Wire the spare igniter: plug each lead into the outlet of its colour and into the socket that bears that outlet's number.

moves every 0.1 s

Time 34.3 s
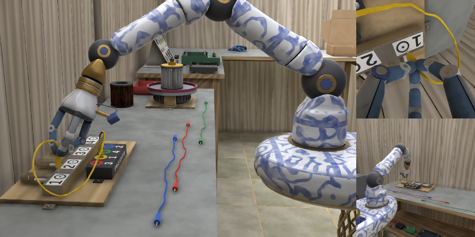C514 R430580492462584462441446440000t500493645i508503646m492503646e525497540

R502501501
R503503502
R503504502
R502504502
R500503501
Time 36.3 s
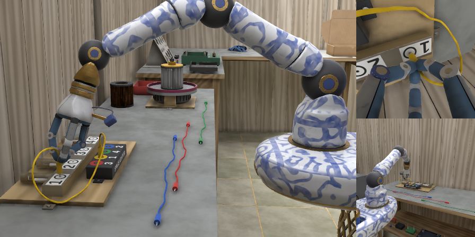C514 R430584492470591470436457436000t500493645i508503646m492503646e521503532

R498504498510500491500t500503498i491497495
R500505499
Ri492497496m508497496
hold
R500500500500500500500
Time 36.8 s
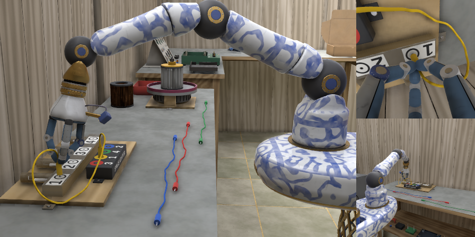C514 R430585492480596480433472431000t500493645i508503646m492503646e519508526

R500500500
hold
hold
hold
R500503501
R500506501501501499500t500503499
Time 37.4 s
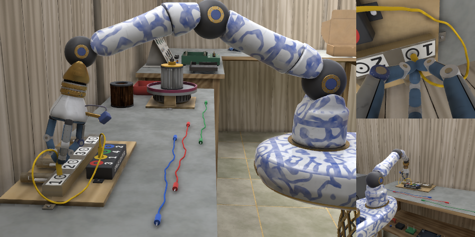C514 R430585492480596480433471432000t500493645i508503646m492503646e519507526

R501508501
R500510500
R500511501t500502499i493498497m507497497
R500512501m507497497
R500511500
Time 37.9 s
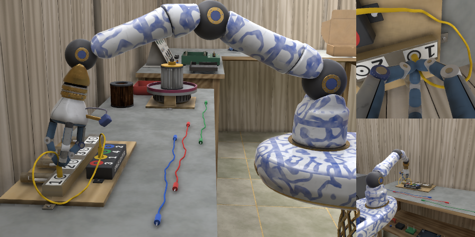C514 R430587492480596480432472432001t500493645i509503645m492503646e518508526

hold
hold
R499507500i494498498m506498497
R499505500500500500500t500498500i498500499m502500498
R499503500t500493501i504504501m496504500
R499501500t500494501i503503501m497503501
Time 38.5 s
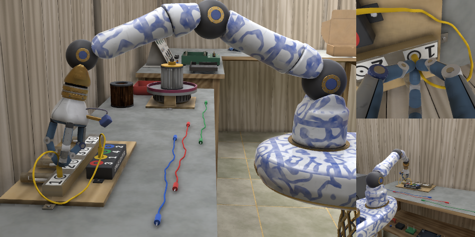C514 R430587492480596480433471432006t500489646i510504645m490505645e519508527

R499499499t500491502i508507502m491507502
R501496500t500496501i505505501m495503501
R506488506t500494500i507505500m494504500
R512479512500501500500t500498500i502501500m498501500
R519469516498505498500t500496500i503501500m497502500
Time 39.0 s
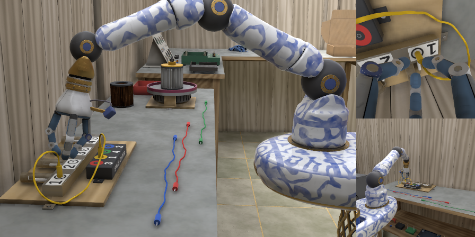C514 R433581495479596480432471433023t500481647i517510647m483510647e521503528

R523463517495511496500t500497500
R522465510492518494500t500497500i502501500m497501500
R520471501490525492500t500498500i502501500m498501500
R519478494489528490500
R520483492489528489500t500498500m498501500
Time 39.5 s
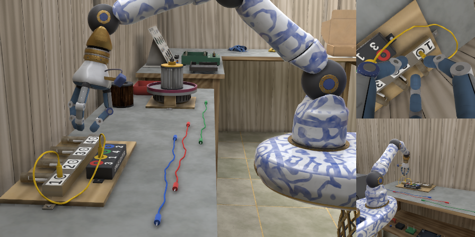C514 R443566497482595473410473465029t500478647i520511647m481511647e532489532

R521493488489527489500m499501500
R522503482489527488500i501501500m499501500
R522508479490527487500t500499500
R522509479490527487500t500499500i502501500m499501500
R523509479490527487500
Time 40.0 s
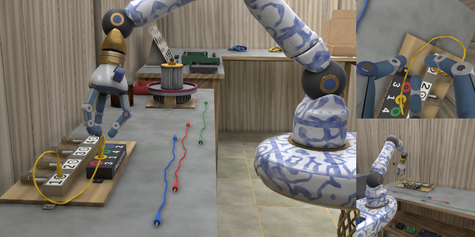C514 R455567488486592463402492517033t500476647i521512647m479512647e538483530

R523508480490527486500t500499500m498501500
R523508480491527486500t500499500
R523509479491526485500t500498500i501501500
R523509479491526484500
R522509479491526484500i502501500m499501500
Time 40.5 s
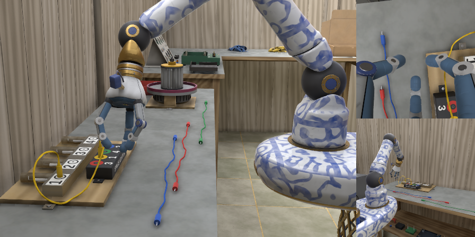C514 R468572475490588453427526563037t500473647i523513647m477513647e542479527

R522509480491526483500t500499500
R522508480492525483500t500499500m499501500
R522508480492524482500
R522510480492524482500m499500500
R519516482492524481500
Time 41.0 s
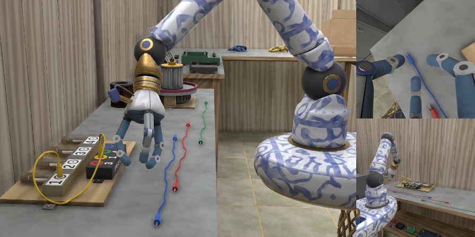C514 R480577464494582444474553581039t500472647i524514647m476514647e545478525

R516522485493523481500
R514532487494518485500
R514539488496513490500
R511536492498506495500
R506528496
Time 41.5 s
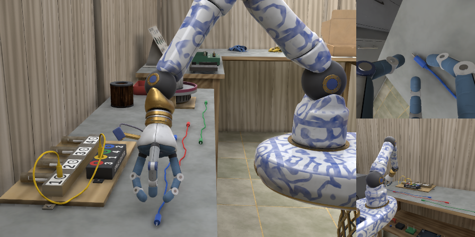C514 R486594458496579439505562579040t500472647i524514647m476514647e537484524

R502515498500500500500
hold
hold
hold
R503506502t500503500i497498500m503498500
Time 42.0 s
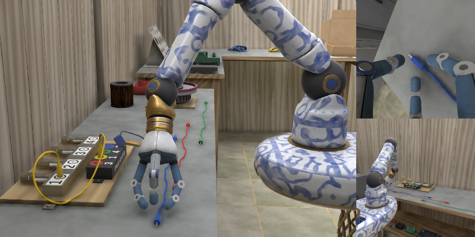C514 R487597458496579439505561579039t500472647i524514647m476514647e535486524

R506512503t500505500i495497500m505497500
R504513502t500505500
R501510501t500505500i495497500m505497500
R500509500t500503499i497498499m504498499
R500507500t500506498i492496497m508496497
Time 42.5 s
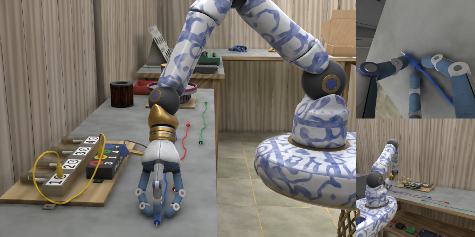C514 R488602459496579439505562579025t500479646i518509646m482509646e532489526

R500505500t500508497i490496496m510496496
hold
hold
Rt500495503i508505504m492506504
Rt500493503i510506505m490507505
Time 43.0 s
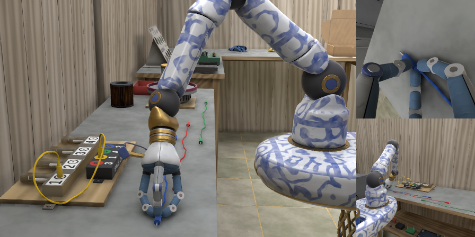C514 R488603459496579439505562579012t500483645i511505644m489506644e531490526

R500501500t500493503i511507505m489507505
R500503500t500498501i510508505m490507505
R500504500t500501500m490508505
Ri510509505m489509505
Ri511510505m489510505
Ri511511505m488511505
Ri512512506m488511506
Rt500504499i505506504m495506504
Ri500503501m499503501
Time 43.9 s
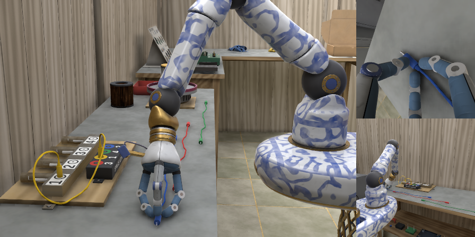C514 R488603459496579438505562579018t500480647i514506645m486506645e531489526

Rt500507497i495499498m505499498
Rt500509496i490497496m510497496
Rt500505498i493499498m507499498
Rt500503499i498501500m501500500
R500504500i499501500m501501500
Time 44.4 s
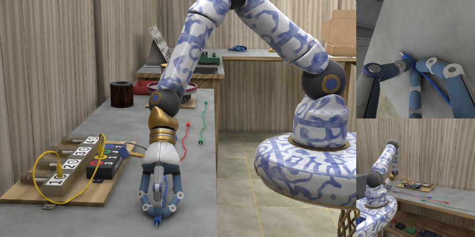C514 R488603459496579438505562578007t500485645i509504643m491504643e531490526

hold
R501505500499500500500m501500500
R501505500494500500500
R501505501488500500500
R501504501485500500500
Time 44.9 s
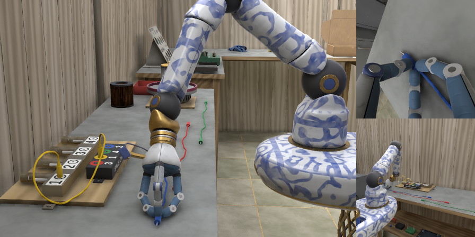C514 R488604459495573432505569573007t500485645i509503643m491503643e528493533

R500503501485500501500
R500502500490500501500
Ri499502501
Rt500502499m501502500
hold
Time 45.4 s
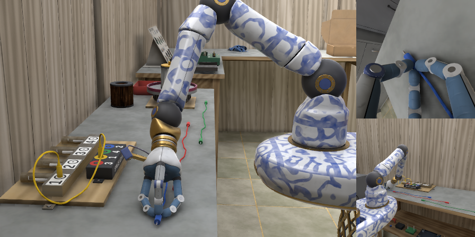C514 R488604459495562422504578562005t500487645i509503643m491503643e525499544

hold
R500501499t500502500
R500500499i499502500
R500499499
R500498499i498501500m502501500
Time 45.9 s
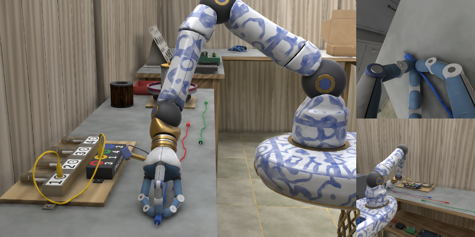C514 R488603459495562422504578562005t500488645i509504643m490504643e525499544

R500497500t500502499
R500495500t500502499i497499499m504499499
R500493500t500503499i495498498m505498498
R500491500t500503499i494497498m506497498
R501491500t500503499i493497497m507497497
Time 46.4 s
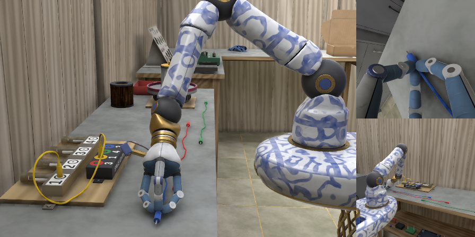C514 R488601459495562422504578562002t500491644i508504644m491504644e526497543

Rt500504498i492497496m508497496
Ri492497496m509497496
hold
R500496501t500504499
R499484505501500501500
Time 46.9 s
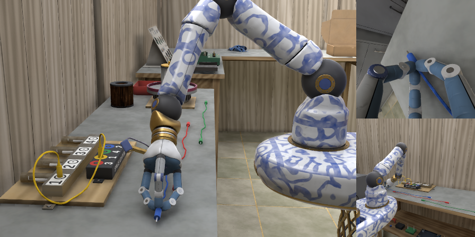C514 R488599459495562422504578562001t500492643i508503644m492503644e527495543

R499470510504499503500i491497495
R498457514508498507500t500504498i491496495m509496495
R497451520512497510500
R496457532515496511500
R494467544516495511500
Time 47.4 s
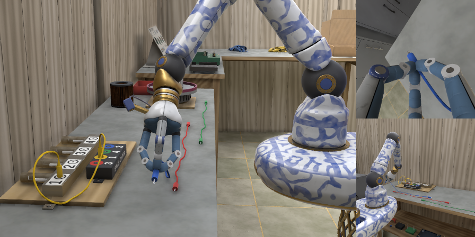C514 R487581467489571431494569572000t500493644i508503644m492503644e547476536

R493478552516495510500
R492484557516495510500
R492487559516494509500
R492488559517494509500
R491488559517494508500
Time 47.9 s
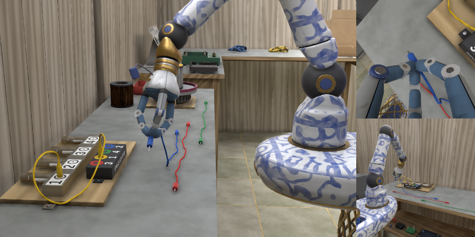C514 R483570499479586454474540588000t500493644i508503644m492503644e561468536

R492488558517494507500
R492488559518493507500
R492488559518493507500
R492488559518493506500
R491489560518493505500
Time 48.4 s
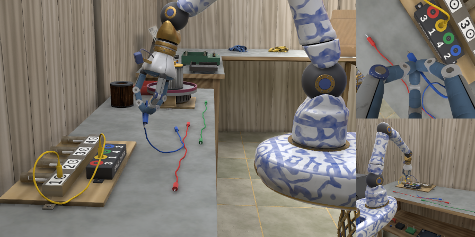C514 R479564530472593479460509591000t500493644i508503644m492503644e567466537

R491489559518493504500
R492488558518493504500
R492488558519494504500
R489490550520493503500
R477496523521492502500t500504498
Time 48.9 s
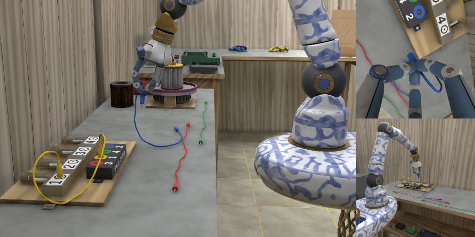C514 R475558558467594502451480585000t500493644i508503644m492503644e567466539

R466502492522492501500
R461507468522493501500
R462513458520493501500
R467525460516494501500
R474534468512496500500
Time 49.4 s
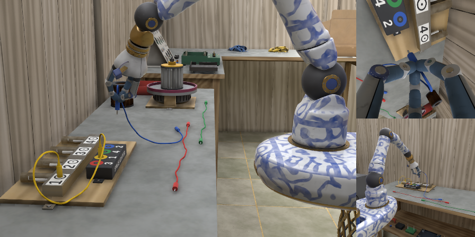C514 R456563548463587532440451564000t500493644i508503644m492503644e552473528

R483535480507498500500
R491531488
R496526495e487510496
R499520498
hold
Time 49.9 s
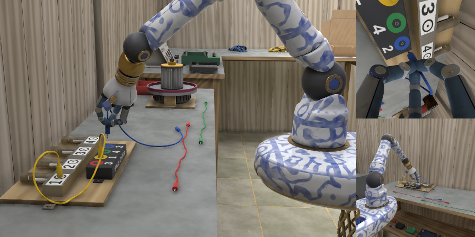C514 R451578542463585537439448560000t500493644i508503644m492503644e542480522

R500503500
R500500500
hold
hold
R500502498501500498500
